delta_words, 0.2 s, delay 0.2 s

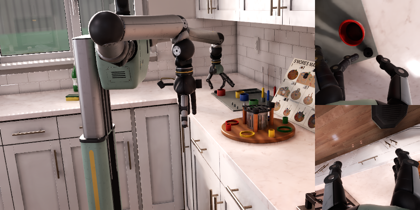R 76 380 1258, 0 100 0, 15 0 99, 126, tips 0 -75 145, 23 74 147, 0 74 147, -23 74 147. L 341 522 2337, 0 100 0, -95 0 30, 42, tips 0 31 145, 23 -103 129, 0 -29 147, -23 -102 129. Base. Camera 573, -2 26 97, 100 7 0

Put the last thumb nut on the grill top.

R right 0t500500500i500500500m500500500r500500500 L left 1 down 25 near 1 tipaway 0 open 1t500500500i500501501m500500500r500500500 B500500500
